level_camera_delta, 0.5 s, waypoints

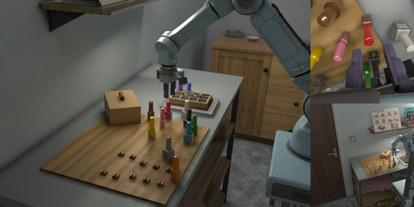R 56 512 1234, 0 100 0, 67 0 74, 28. Base. Camera 634, 1 41 91, 100 -2 0

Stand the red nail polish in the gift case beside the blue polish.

R501547502500500500500 B500500500
